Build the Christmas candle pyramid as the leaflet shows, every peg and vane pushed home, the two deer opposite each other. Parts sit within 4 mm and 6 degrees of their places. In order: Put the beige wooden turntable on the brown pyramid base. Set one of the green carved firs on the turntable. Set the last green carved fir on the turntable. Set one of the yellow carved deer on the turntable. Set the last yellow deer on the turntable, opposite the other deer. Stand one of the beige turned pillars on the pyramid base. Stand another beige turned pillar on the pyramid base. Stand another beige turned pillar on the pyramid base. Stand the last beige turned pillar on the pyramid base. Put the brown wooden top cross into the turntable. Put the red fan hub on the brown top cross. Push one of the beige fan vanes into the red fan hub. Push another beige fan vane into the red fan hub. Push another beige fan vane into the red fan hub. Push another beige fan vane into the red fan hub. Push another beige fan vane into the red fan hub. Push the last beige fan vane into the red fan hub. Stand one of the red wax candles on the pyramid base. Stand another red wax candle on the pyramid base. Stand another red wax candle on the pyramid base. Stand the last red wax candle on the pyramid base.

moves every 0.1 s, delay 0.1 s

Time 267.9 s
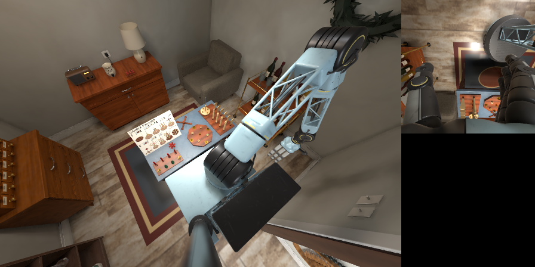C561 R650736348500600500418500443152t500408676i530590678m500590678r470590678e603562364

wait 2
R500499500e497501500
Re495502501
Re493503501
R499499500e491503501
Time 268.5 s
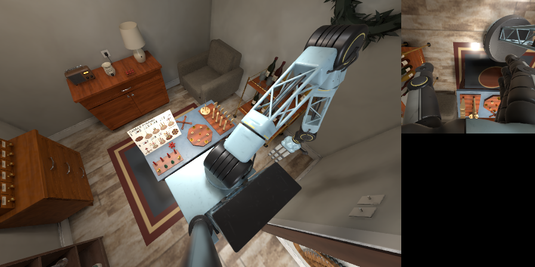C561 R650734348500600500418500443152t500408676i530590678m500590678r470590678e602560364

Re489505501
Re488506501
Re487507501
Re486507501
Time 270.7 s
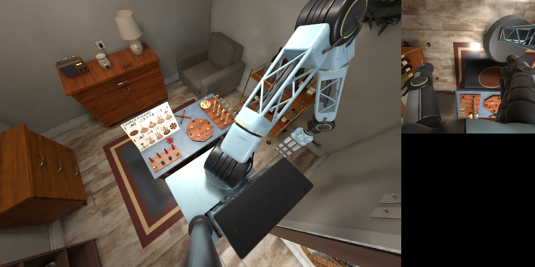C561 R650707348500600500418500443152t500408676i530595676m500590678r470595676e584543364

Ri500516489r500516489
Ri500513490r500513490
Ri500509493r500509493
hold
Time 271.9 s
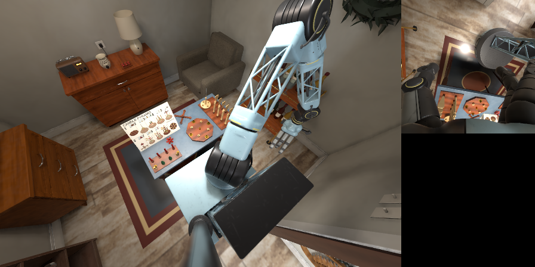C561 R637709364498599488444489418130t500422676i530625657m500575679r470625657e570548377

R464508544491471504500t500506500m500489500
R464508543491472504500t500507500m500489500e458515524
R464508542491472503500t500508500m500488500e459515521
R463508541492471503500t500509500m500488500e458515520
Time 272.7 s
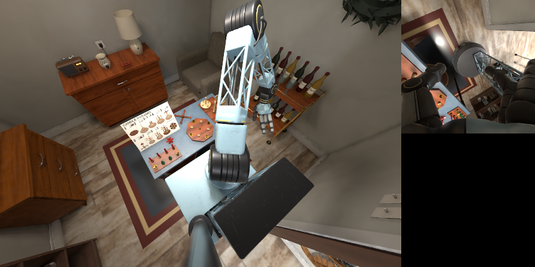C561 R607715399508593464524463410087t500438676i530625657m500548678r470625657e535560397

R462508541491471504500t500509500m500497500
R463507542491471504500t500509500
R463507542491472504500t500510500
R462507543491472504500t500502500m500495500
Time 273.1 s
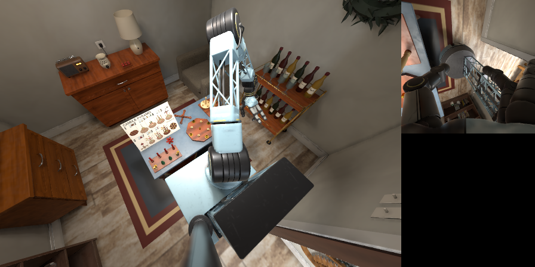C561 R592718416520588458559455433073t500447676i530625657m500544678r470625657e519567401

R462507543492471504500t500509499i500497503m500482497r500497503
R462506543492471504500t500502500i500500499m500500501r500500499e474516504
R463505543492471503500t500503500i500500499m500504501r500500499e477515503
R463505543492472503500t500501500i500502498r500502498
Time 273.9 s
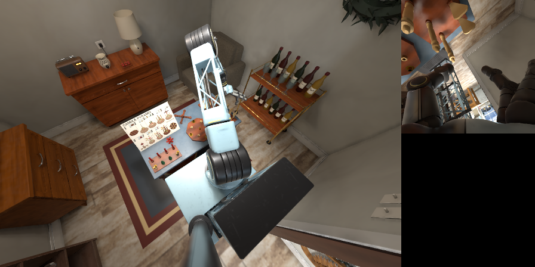C561 R561722451545582464589456511063t500455676i530625656m500542678r470625656e498581405

R462507541492471503500
R462507540492471502500
R461507538491471502500
R459509536491471502500
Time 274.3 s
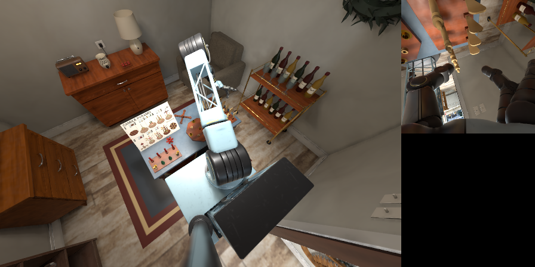C561 R545725469555579474577463552063t500455676i530625657m500542678r470625657e490589406

R459511534491472502500e487518500
R458512531491472502500e487518500
R458513529491471502500e486518500
R456515526491471501500e485519499
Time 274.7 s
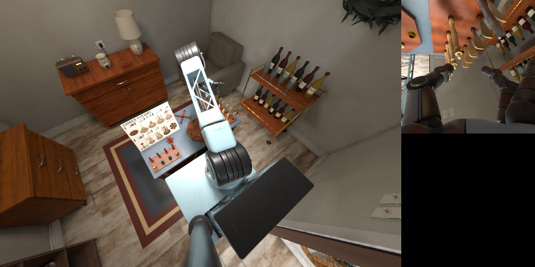C561 R528729483561578487550475583063t500455676i530625657m500542678r470625657e484598406

R455517523490471501500e486520499
R457519521490472501500
R459521520491473501500
R468522515493477501500
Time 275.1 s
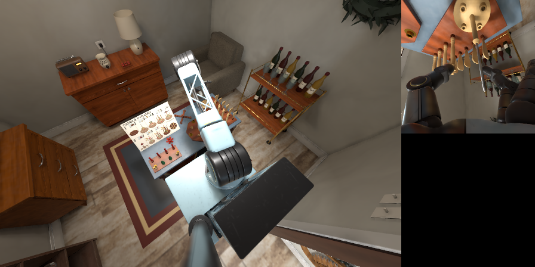C561 R510735494563578501512490599063t500455676i530625657m500542678r470625657e479607406

R479519510496483501500
R491512505498491501500
hold
hold
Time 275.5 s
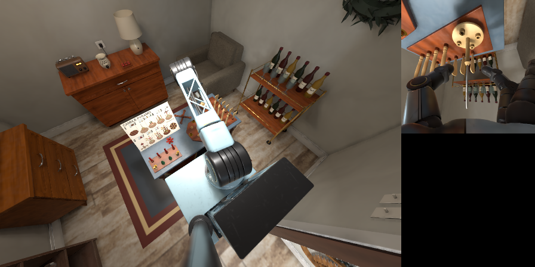C561 R500743499561579510487498599063t500455676i530625657m500542678r470625657e476614406

hold
hold
R503509500t500503500m500497500
R507518501t500505500m500495500
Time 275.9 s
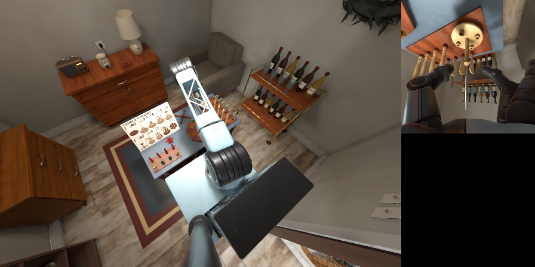C561 R500743499561579510487497599063t500455676i530625657m500542678r470625657e476613406

R515526502m500495500
R519527503t500505500m500495500
R519525502500499500500t500505500m500494500
R514518502t500505500m500494500
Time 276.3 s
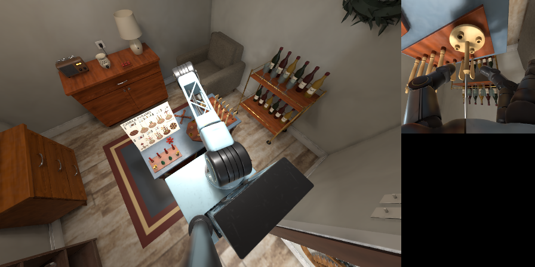C561 R505752500561579510487498599054t500459676i530625657m500537678r470625657e479622407

R507509500t500505500m500494500
Rt500505500m500494500
R500500500t500505500m500494500
Rt500505500m500494500
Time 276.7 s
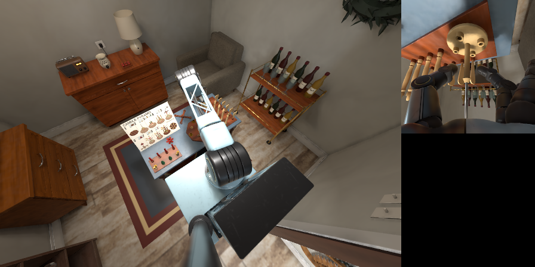C561 R509757500561579510486498599042t500465676i530625657m500530678r470625657e480625408

Rt500505500m500494500
Rt500505500m500494500
Rt500505500m500494500
Rt500505500m500494500
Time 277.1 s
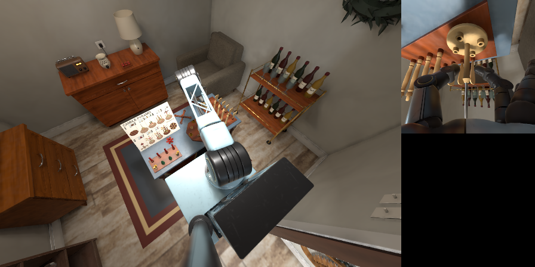C561 R509757500561579511486498599030t500470676i530625657m500523678r470625657e480625408

Rt500505500m500494500
Rt500505500m500494500
Rt500505500m500494500
Rt500505500m500494499
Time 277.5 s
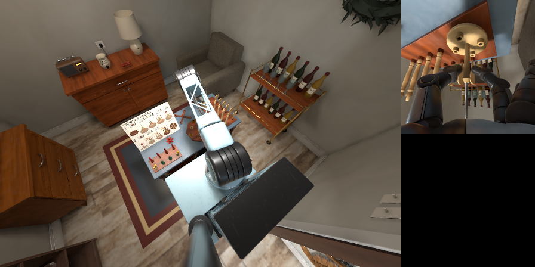C561 R509757500561579511486497599017t500476676i530625657m500516678r470625657e480625408

Rt500505500m500494499
Rt500504499i500499501m500492497r500499501
Rt500514494i500494505m500477489r500494505
Rt500523489i500493506m500464479r500493506
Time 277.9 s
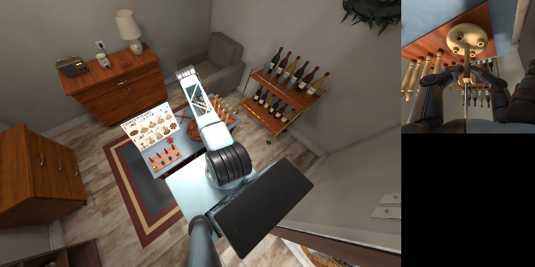C561 R509757500561579511486497599011t500479676i530625657m500513679r470625657e480625408

Rt500526487i500493506m500461476r500493506
Rt500526488i500492506m500461476r500492506
Ri500492506r500492506
Ri500492506r500492506
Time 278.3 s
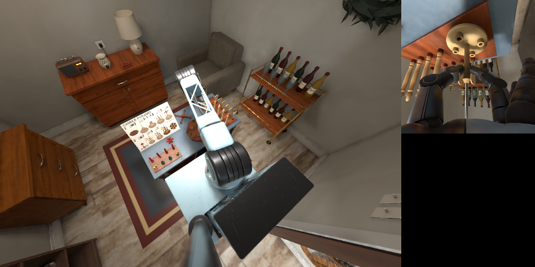C561 R509757500561579511486497599008t500480675i530617663m500511678r470617663e480625408

Ri500492505r500492505
Ri500492505r500492505
R500498500i500492505r500492505
R500490500i500492505r500492505
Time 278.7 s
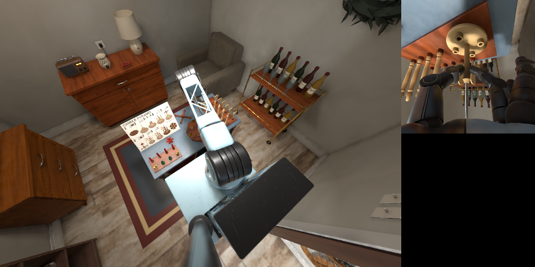C561 R509757500561579511486497599008t500480675i530607670m500511678r470607670e480625408

R500481499
R499475494500502500500
R497476486500505500500
R493484470499510499500
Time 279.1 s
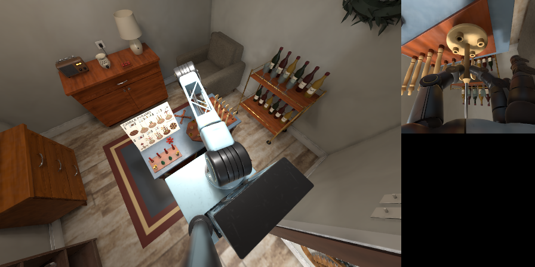C561 R509751499561579510487497599008t500480675i530599675m500511678r470599675e479619407

R489493455499514499500
R488496445499517499500
R488494442499518500500e489474491
R488493440499519500500e492473491
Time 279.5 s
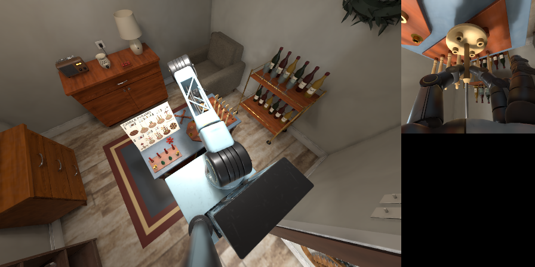C561 R505747483562579500504497600007t500481675i530599675m500511678r470599675e474609404

R488493440499519500500
R488495440499519500500
R488497439498519500500
R488498439498519500500
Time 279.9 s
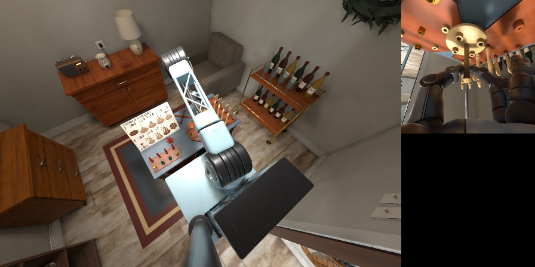C561 R501744458559579484529497596007t500481675i530599675m500511678r470599675e470597400

R488499441499519500500
R490501447500517499500
R492502457499513499500
R495506472499509500500
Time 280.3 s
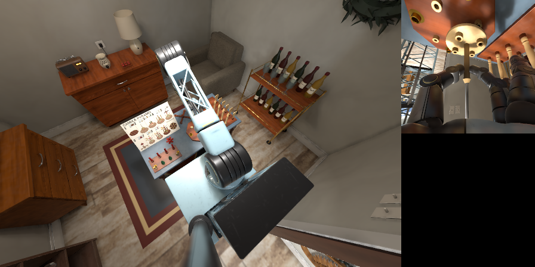C561 R496744434554579470552497585007t500481675i530599675m500511678r470599675e466590396

R498509485499505500500
R500507493499503500500
hold
hold
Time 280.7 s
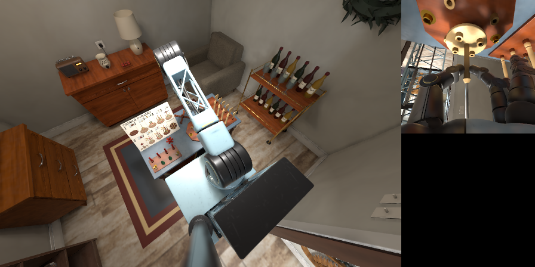C561 R495747426551578465559497581007t500481675i530599675m500511678r470599675e465591395

hold
hold
R500500500
R501502501
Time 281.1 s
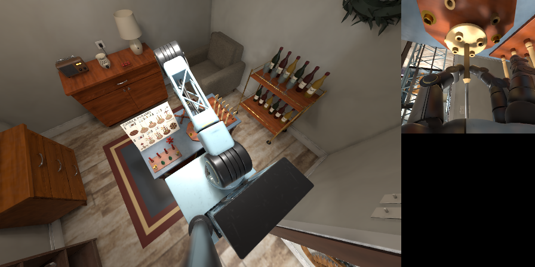C561 R495747426551578465560497580007t500481675i530599675m500511678r470599675e465591396

R502504501
R501505501
R500505500
R500504500e503502502
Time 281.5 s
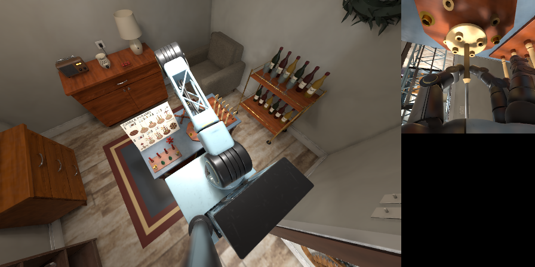C561 R495749426551578465560497580007t500481675i530599675m500511678r470599675e466592396

R500504500
R500505500
R499505499
R499505499
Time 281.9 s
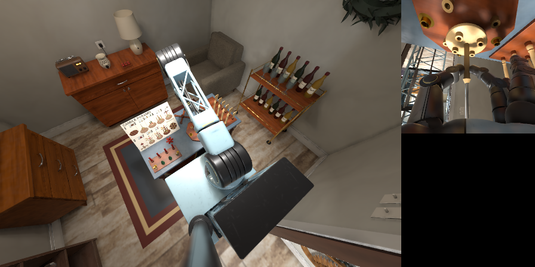C561 R495751426551578465560497580007t500481675i530599675m500511678r470599675e466594397

R500505499
R500505499
R500505500
R500505500
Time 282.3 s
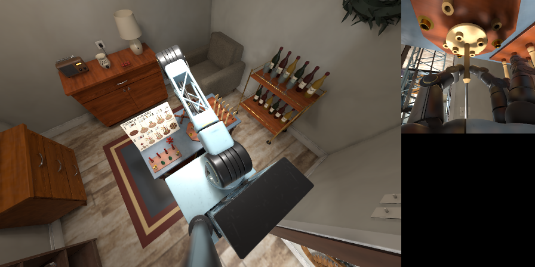C561 R495753426551578465560497580007t500481675i530599675m500511678r470599675e466595397

R500505500
R500505500
R500504499
R500499499
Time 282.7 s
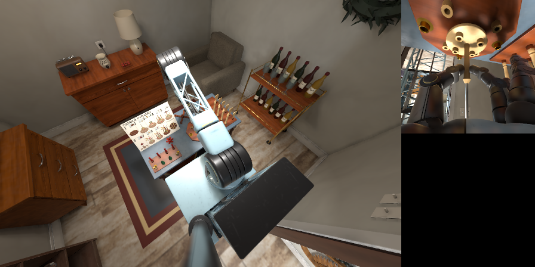C561 R495754426551578465560497580007t500481675i530599675m500511678r470599675e466597398

R500499500
hold
hold
hold
hold
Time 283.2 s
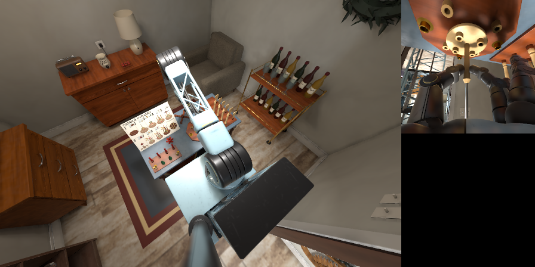C561 R495754426551578465560497580007t500481675i530599675m500511678r470599675e466597398

Rt500513495m500479490
R500500499t500501500m500499500
Rt500499500m500501500
hold
Rt500499499m500500499
hold
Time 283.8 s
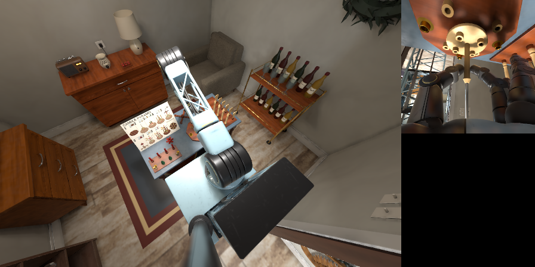C561 R495754426551578465560497580012t500479676i530599675m500514678r470599675e466597398

Rt500496500m500503500
Rt500496500m500503500
Rm500503500
Ri500512493m500504500r500512493
Rt500500501i500518488m500504500r500518488
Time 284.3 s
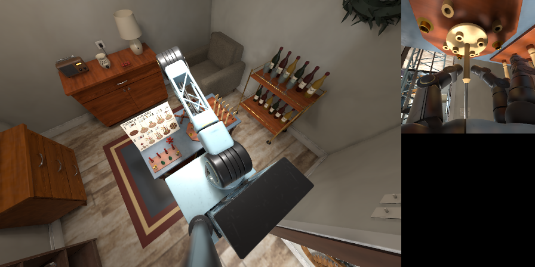C561 R495754426551578465560497580018t500475675i530599675m500517678r470599675e466597398

Rt500501501i500518488r500518488
Rt500502501i500515489r500515489
Rt500502500i500510492r500510492
hold
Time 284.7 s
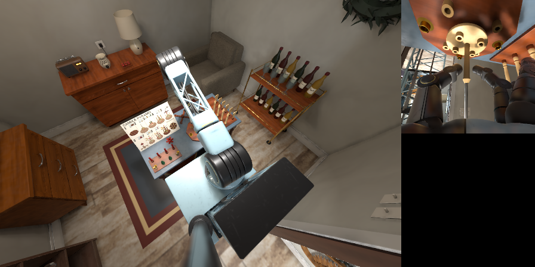C561 R495754426551578465560497580022t500475676i530619662m500520678r470618662e466597398

R497495502t500497500i500503497m500504500r500503497
R493488506t500494500i500502498m500508500r500502498
R487482508501500500500t500490500m500511500
R483481506t500489500i500504497m500511500r500504497
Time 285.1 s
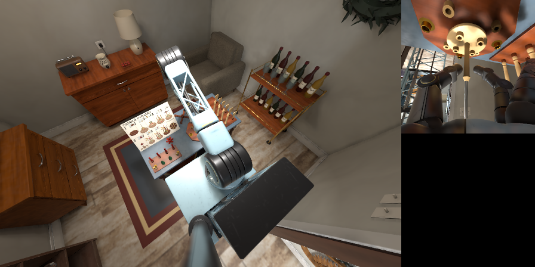C561 R494752426551578465560497580026t500474676i530622659m500524678r470622659e465596397

R474485497502501501500m500508500
R462492485503503501500i500502498r500502498
R453499473505506501500
R449503464505508501500
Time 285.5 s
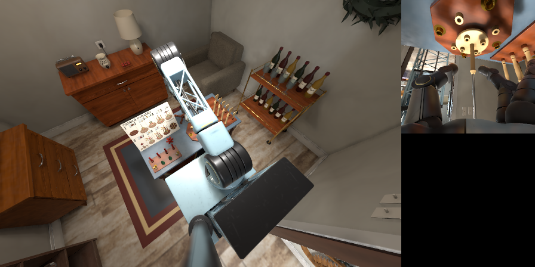C561 R483746425549580466561496579047t500464676i530625657m500534678r470625657e461590393

R450504459506510502500e479488481
R454503455506513503500e483486482
R459502451506516504500e486483482
R463502448506519504500e489482483
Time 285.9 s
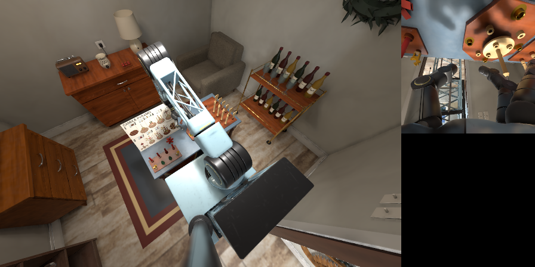C561 R463748409543584467572491569048t500463676i530625657m500535678r470625657e451586385

R466501446506521504500
R468502444505522505500
R470502444504522505500
R470504443503522505500
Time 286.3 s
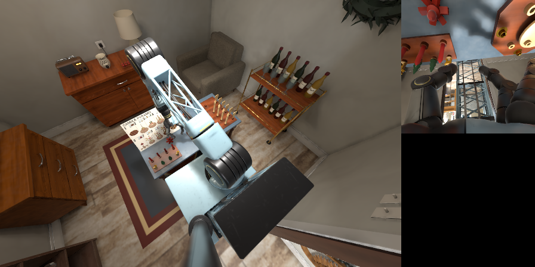C561 R448749387529589464589490545049t500463676i530625657m500535678r470625657e446578377

R469505444503522504500
R467507444503523504500
R465510447504523504500e498500498
R464513451504523504500
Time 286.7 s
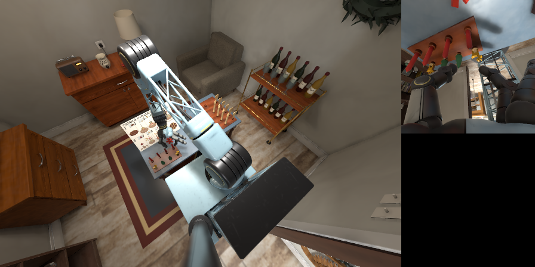C561 R434751363512592463599493515049t500463676i530625657m500535678r470625657e444574372

R469515460503520503500
R478516471502514502500
R487514483501508502500
hold
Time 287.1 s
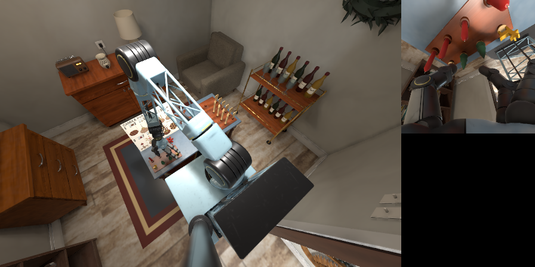C561 R422757346500594466599496487049t500463676i530625657m500535678r470624657e441578372

R499502500
hold
R500500500500500500500
hold
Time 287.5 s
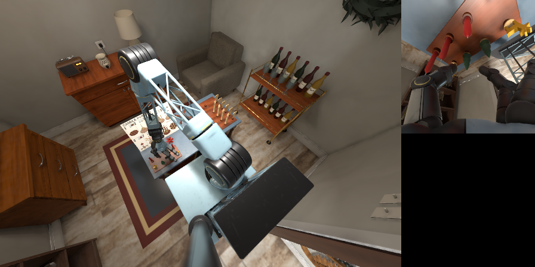C561 R420759345497594466599497484049t500463676i530625657m500535678r470624657e441580373

hold
hold
R500510496t500504500m500496500
R499520491t500506500m500495500
